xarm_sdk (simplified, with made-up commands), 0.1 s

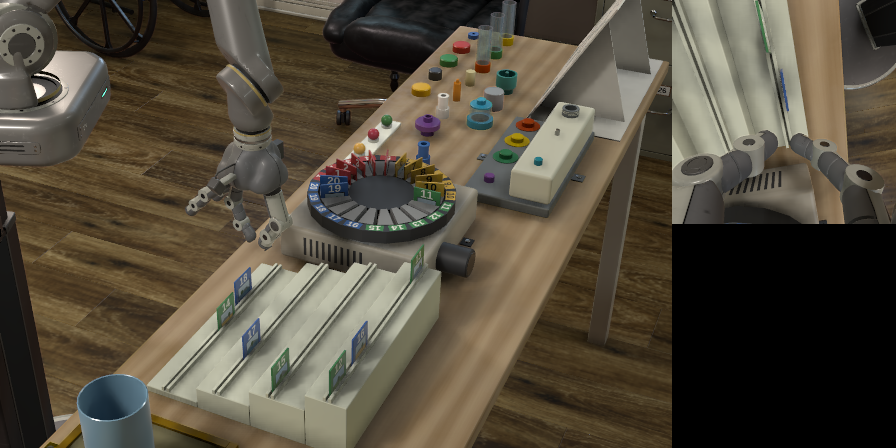R 440 -45 125, 0 2 -100, -81 58 1, 12, tips 0 -18 176, 30 125 157, 0 16 178, -30 125 157. Base. Camera 678 -1537 1104, -6 84 -54, 100 7 0
arm.set_servo_cartesian([439.7, -44.5, 124.6, 179.2, 0.7, -125.7])
arm.set_gripper_position(64)
arm.move_thumb(0.0, -18.5, 175.8)
arm.move_index(30.3, 124.5, 156.9)
arm.move_middle(0.0, 16.4, 178.2)
arm.move_ring(-30.3, 124.5, 156.7)
base.move(0.0, 0.0, 0.0)

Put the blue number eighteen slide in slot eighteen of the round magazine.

arm.set_servo_cartesian([421.1, -73.7, 110.3, 179.7, 0.3, -117.7])
arm.set_gripper_position(66)
arm.move_thumb(0.0, -18.6, 175.7)
arm.move_index(30.3, 124.2, 157.3)
arm.move_middle(0.0, 16.2, 178.1)
arm.move_ring(-30.3, 124.6, 156.7)
base.move(-0.1, 0.0, 0.0)
